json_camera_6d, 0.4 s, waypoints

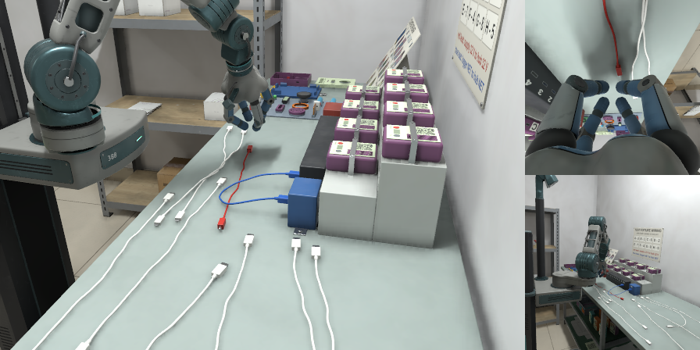R -27 -138 1164, 15 65 75, -46 -62 63, 23, tips 0 -21 157, 21 0 157, 0 21 157, -21 0 158. Base. Camera 1276, -1 -90 -44
{"arm": {"position": [-0.027, -0.138, 1.164], "rotation": [-0.877, 0.433, -0.208, -0.458, -0.623, 0.634], "gripper": 0.023, "thumb": [0.000, -0.021, 0.157], "index": [0.021, 0.000, 0.157], "middle": [0.000, 0.021, 0.157], "ring": [-0.021, 0.000, 0.158]}, "base": [0.000, 0.000, 0.000]}

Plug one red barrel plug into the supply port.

{"arm": {"position": [-0.038, -0.133, 1.196], "rotation": [-0.799, 0.506, -0.326, -0.596, -0.591, 0.544], "gripper": 0.023, "thumb": [0.000, -0.021, 0.157], "index": [0.021, 0.000, 0.157], "middle": [0.000, 0.021, 0.157], "ring": [-0.021, 0.000, 0.158]}, "base": [0.000, 0.000, 0.000]}
